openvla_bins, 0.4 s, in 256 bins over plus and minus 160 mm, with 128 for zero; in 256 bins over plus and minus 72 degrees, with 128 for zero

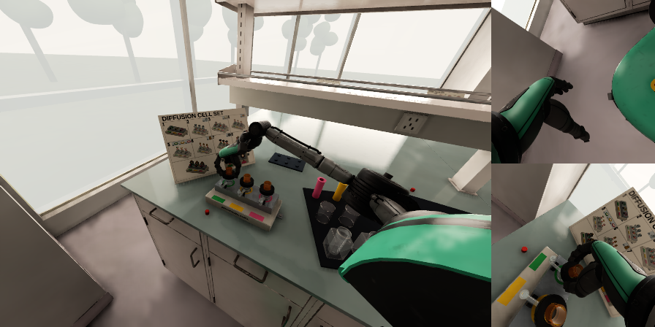R -67 38 630, -5 84 54, -93 -24 27, 43, tips 12 16 124, 24 72 125, 7 76 125, -10 41 58, -22 41 53. L -360 857 338, -12 92 37, 47 38 -80, 96, tips 15 12 123, 21 -106 124, 4 -106 125, -13 -107 122, -28 -104 102. Base. Head -32 28. Camera 1340, 5 -84 -54

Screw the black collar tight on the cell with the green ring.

128 128 128 128 128 128 127 120 101 135 130 139 130 129 143 132 128 128 129 128 128 128 128 128 128 128 128 128 255 128 128 128 128 128 128 128 128 128 128 128 128 128 128 128 128 128 128 128 128
